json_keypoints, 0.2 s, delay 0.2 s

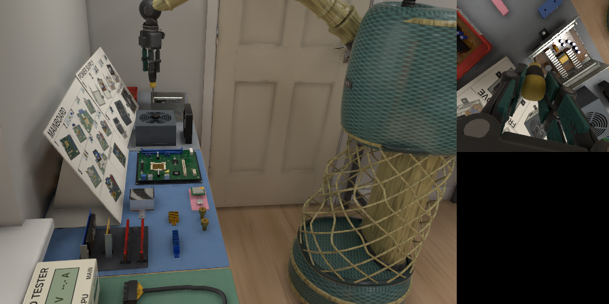R 944 -287 201, 0 0 -100, -64 77 0, 28. Base. Camera 807 1333 638, -12 -88 -45, -99 10 7
{"arm": {"points": [943.7, -287.6, 321.2, 959.2, -306.0, 201.2, 928.3, -268.6, 201.3]}, "base": [0.0, 0.0, 0.000]}

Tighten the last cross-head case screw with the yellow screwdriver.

{"arm": {"points": [944.0, -285.2, 328.3, 952.6, -291.2, 208.3, 934.8, -279.6, 208.3]}}
